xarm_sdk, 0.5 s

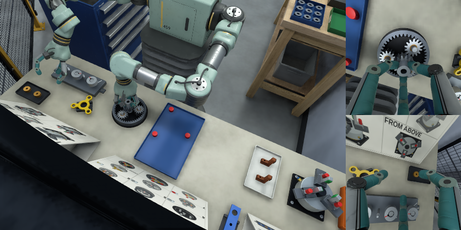R 523 -369 161, 56 -18 -81, -27 -96 3, 77, tips 0 -46 146, 40 23 146, -40 23 147. L 447 -53 82, 0 0 -100, 82 -57 0, 21, tips 0 19 146, 16 -10 146, -15 -9 145. Base. Camera 886 322 896, -50 -18 -85, -44 89 7
right.set_servo_cartesian([523.4, -368.7, 161.1, 178.0, -35.8, -14.5])
right.set_gripper_position(458)
right.move_thumb(0.0, -46.3, 146.4)
right.move_index(39.8, 23.2, 146.1)
right.move_middle(-40.2, 23.1, 146.6)
left.set_servo_cartesian([447.0, -53.3, 81.6, 180.0, -0.1, 55.5])
left.set_gripper_position(124)
left.move_thumb(0.0, 19.1, 145.7)
left.move_index(15.8, -9.8, 145.8)
left.move_middle(-15.0, -8.8, 145.5)
base.move(0.0, 0.0, 0.0)

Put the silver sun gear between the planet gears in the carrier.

right.set_servo_cartesian([523.3, -368.8, 161.3, 178.1, -35.8, -14.5])
right.set_gripper_position(461)
right.move_thumb(0.0, -46.6, 146.1)
right.move_index(40.2, 23.3, 146.2)
right.move_middle(-40.1, 23.6, 146.7)
left.set_servo_cartesian([446.4, -52.9, 68.4, 179.9, -0.1, 55.5])
left.set_gripper_position(35)
left.move_thumb(0.0, -3.8, 133.4)
left.move_index(-13.1, 8.2, 124.9)
left.move_middle(12.3, 6.0, 126.1)
